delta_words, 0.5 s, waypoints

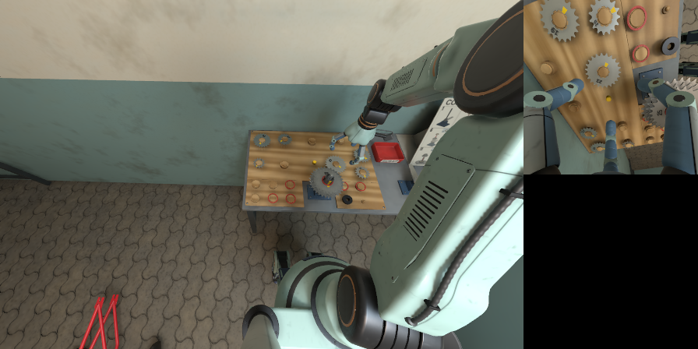R 336 570 403, -1 100 0, -74 -1 -68, 88, tips 0 -52 147, 45 26 147, -45 26 147. Base. Camera 1508, 0 89 46, 100 0 0

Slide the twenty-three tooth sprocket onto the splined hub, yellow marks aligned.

R right 13 down 90 away 18 tipaway 1 ccw 12 open 1t500500500i500500500m500500500 B500500500
